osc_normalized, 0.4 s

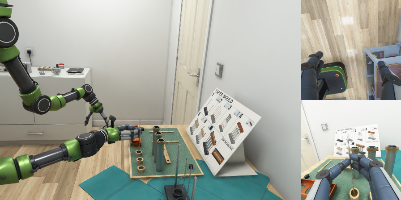R 648 77 956, 99 17 0, 17 -99 0, 0, tips 0 -10 145, 12 7 147, -12 7 147. L 441 594 749, 1 0 -100, 96 -28 1, 126, tips 0 75 145, 12 -74 147, -12 -74 147. Base. Camera 532 -807 1407, 17 93 -33, 98 -17 5

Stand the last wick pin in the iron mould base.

[0.054, -0.277, 0.167, -0.001, 0.002, -0.057, 1.00, 0.000, 0.000, 0.000, 0.000, 0.000, 0.000, 0.000, 0.000, 0.000, 0.000, 0.000, 0.000, 0.000, 0.000, 0.000, -1.00, 0.000, 0.000, 0.000, 0.000, 0.000, 0.000, 0.000, 0.000, 0.000, 0.000, 0.000, 0.000]
